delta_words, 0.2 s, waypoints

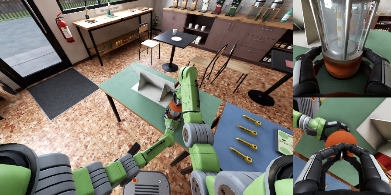R 220 593 452, 0 100 0, -12 0 99, 0, tips 20 -1 140, 18 6 143, -18 11 145, -18 -14 145. L 221 741 450, 34 21 92, 94 0 -35, 83, tips 19 51 147, 18 -48 147, -18 -49 147, -18 51 147. Base. Camera 772, 0 76 65, 100 0 0

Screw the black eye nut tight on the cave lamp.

R right 1 up 2 ccw 8 open 16t499481506i500513503m500508500r500494501 L left 1 down 1 tipaway 0 close 15t500476498i499541492m499540492r499457493 B500500500
